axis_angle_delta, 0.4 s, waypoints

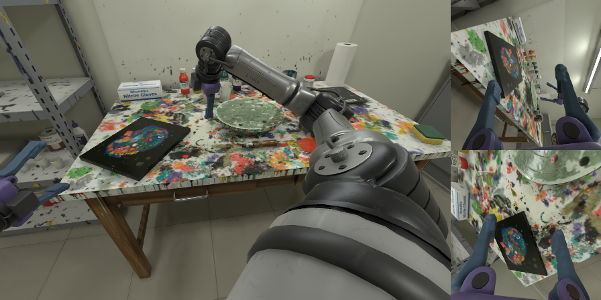R 512 -520 930, 45 -24 -86, -76 40 -51, 100. L 590 -95 905, 57 -82 -10, 6 -9 99, 100. Camera 91 -70 1201, 47 -64 -62, -81 -59 0

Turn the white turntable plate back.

done
